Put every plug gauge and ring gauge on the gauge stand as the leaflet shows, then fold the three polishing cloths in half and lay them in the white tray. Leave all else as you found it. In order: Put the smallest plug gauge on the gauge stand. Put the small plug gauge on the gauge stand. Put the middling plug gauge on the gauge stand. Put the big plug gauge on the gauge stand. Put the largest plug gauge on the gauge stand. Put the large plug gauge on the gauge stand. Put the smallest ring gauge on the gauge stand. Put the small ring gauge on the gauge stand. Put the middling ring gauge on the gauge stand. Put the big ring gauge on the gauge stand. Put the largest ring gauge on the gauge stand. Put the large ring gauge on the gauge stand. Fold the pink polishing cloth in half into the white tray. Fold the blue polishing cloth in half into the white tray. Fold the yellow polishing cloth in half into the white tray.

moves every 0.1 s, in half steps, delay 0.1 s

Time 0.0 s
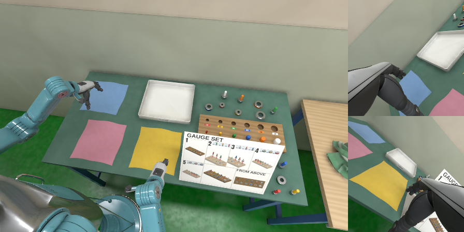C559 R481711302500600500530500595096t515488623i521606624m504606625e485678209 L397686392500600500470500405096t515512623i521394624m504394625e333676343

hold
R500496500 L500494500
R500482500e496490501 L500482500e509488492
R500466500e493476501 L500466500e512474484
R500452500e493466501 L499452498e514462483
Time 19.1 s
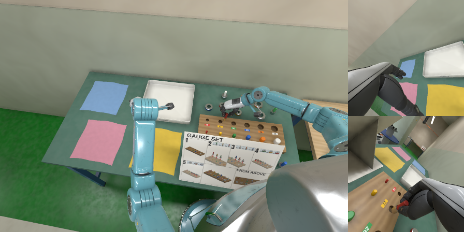C559 R565720388495600499403495522004t515536624i522558626m504553624e639652337 L466661350500600500555500417096t515512623i521394624m504394625e475654269

R414500515502512502500
R421506512502510502500
R441516510500508502500
R462526506
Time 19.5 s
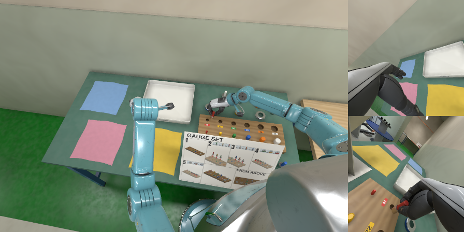C559 R549722390494600499405494529004t515536624i522558626m504553624e626657340 L466661350500600500555500417096t515512623i521394624m504394625e475653269

R483528503
R496524501
R500512500502500500500t505511497i499488496m500501501
hold
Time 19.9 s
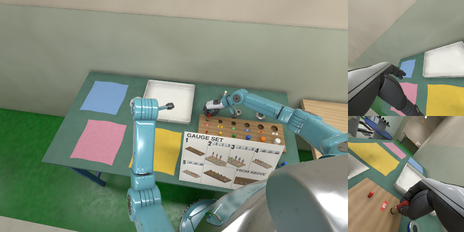C559 R547727391493600500405494530004t515536624i522558626m504553625e622659339 L466661350500600500555500417096t515512623i521394624m504394625e475653269

hold
R502500500
Rm500498498
R500502500504500501500
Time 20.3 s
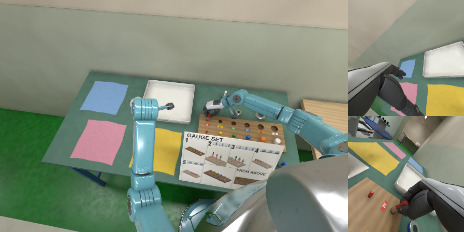C559 R547727391493600500405494530005t516536625i522558626m504553625e622659339 L466661350500600500555500417096t515512623i521394624m504394625e475654269

R498504498506500501500t503512496i498487495
R498506498t503513496
R498506500
R500506500
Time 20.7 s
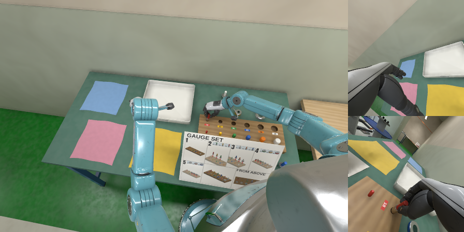C559 R546728391493600503405492529004t516536625i521558626m504552623e623660338 L466661350500600500555500417096t515512623i521394624m504394625e475654269

R500508500t502514495
R500510500
R500512500i499486494
R500514500t503515495i499485494
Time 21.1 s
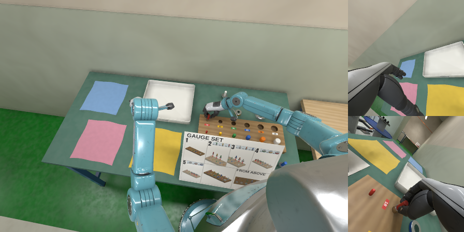C559 R546730391493600503405492529004t516536624i521558626m504552624e622660338 L466661350500600500555500417096t515512623i521394624m504394625e475654269

R500516500t503516495m500499500
hold
Ri498485494
R500502500
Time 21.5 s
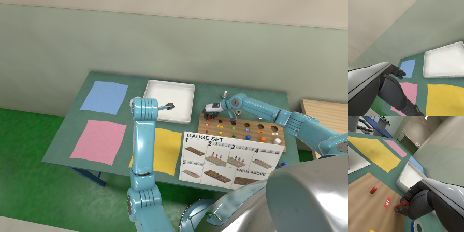C559 R546732391493600503405492529004t515536625i522558626m504552624e621661337 L466661350500600500555500417096t515512623i521394624m504394625e475654269

R500504500
hold
hold
R500502500t501508498i499492498
Rt501500500i500499500m500499500
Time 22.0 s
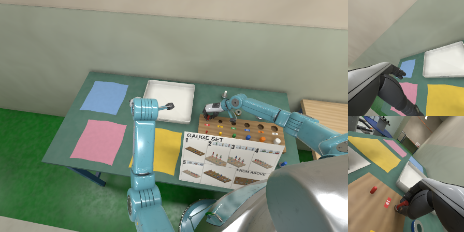C559 R546733391493600503405492529004t515536625i521558626m504552624e620661337 L466661350500600500555500417096t515512623i521394624m504394625e475653269

Rt500499500i500501500m500501500
Rt500498500i500501499m500502500
Rt500498500i500502500m500503500
Rt500498500i500502500m500504500
